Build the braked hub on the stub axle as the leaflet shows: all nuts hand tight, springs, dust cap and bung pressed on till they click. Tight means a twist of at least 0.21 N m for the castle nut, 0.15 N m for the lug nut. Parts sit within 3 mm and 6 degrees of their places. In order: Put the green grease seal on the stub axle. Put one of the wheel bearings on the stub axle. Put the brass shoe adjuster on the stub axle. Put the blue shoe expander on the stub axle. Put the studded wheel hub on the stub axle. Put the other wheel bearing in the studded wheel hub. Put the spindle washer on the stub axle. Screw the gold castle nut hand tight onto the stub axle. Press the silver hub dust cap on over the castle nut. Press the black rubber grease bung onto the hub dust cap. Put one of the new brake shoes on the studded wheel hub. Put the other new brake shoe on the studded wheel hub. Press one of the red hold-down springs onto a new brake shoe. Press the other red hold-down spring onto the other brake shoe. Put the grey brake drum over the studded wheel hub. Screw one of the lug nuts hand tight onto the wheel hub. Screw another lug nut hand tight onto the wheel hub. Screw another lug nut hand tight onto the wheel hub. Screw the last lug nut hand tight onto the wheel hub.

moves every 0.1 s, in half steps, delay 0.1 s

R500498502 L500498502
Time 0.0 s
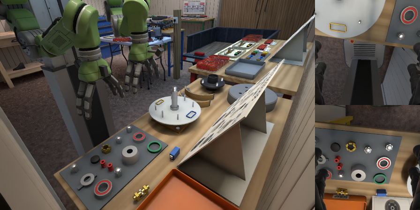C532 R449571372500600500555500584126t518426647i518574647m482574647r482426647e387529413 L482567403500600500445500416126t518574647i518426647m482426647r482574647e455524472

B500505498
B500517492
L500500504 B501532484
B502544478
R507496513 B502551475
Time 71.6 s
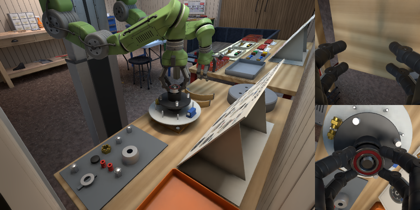C532 R513575404500600502598500482031t519477646i518524646m482523645r482477646e441534423 L564590471522594526439534428060t519538646i518462646m482462646r482538647e486529498

R496504502500486500500i501489497m501491497r501511497
R496502502500492500500i501489497m501491498r501511497
R498502500i501489497m501491498r501511497
Ri501489497m501491498r501511497
Ri501489497m501492498r501511497
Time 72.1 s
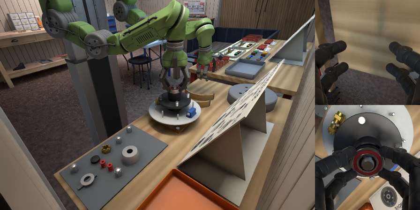C532 R513575404500600501600500495032t519477646i518524646m482523645r482477646e441534423 L564590471522594526439534428060t519538646i518462646m482462646r482538647e486529498

Ri501489497m501492498r501511497
Rt499505499i501492498m501494498r501508498
R498504500t500502500i500497500m500498500r500503500
Rt500499500i500501500m500501500r500499500
Rt500499500i500501500m500501500r500499500
Rt500498500i500502500m500502500r500498500
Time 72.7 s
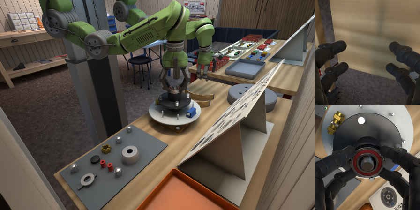C532 R513576404500600501600500495034t519475646i518525646m482524646r482475646e441534423 L564590471522594526439534428060t519538646i518462646m482462646r482538647e486529498

Rt500498500i500502500m500502500r500498500
R496500500t500494500i500506500m500506500r500494500
R496490500t499493500i500506500m500507501r500492501
R496478500r500491501
R487462489500504500500t499498500i500502500r500496501
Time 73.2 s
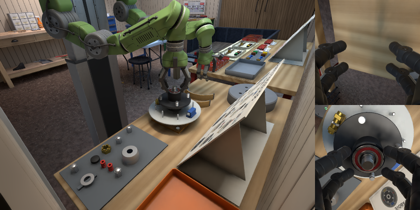C532 R512575404500600501600500494047t519468646i518531646m482530646r482469646e441534423 L564590471522594526439534428060t519538646i518462646m482462646r482538647e486529498

R472456475500510500500r500499500
R449470451500514500500r500501500
R429488430500516500500
R420498419500518500500
R418498417498518502500
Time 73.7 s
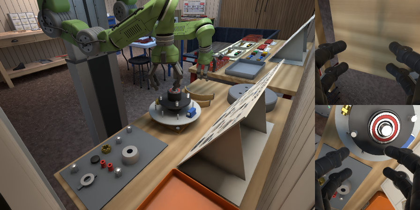C532 R502568392501600502599500484049t518467646i518532646m482532646r482467646e436531421 L564590471522594526439534428060t519538646i518462646m482462646r482538647e486529498

R418498417498518502500
R418500419500518502500
R420504419500520502500
R420510419498520502500
R420522419498518502500
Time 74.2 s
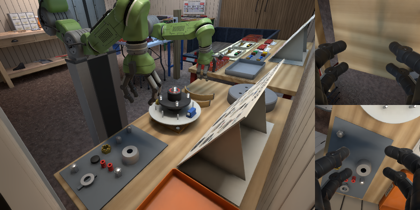C532 R484568373501600502595500470049t518467646i518532646m482532646r482467646e426531417 L564590471522594526439534428060t519538646i518462646m482462646r482538647e486529498

R422532422498518502500
R427544426498518502500
R431554431498518502500
R433562433498518500500
R434564435498520500500
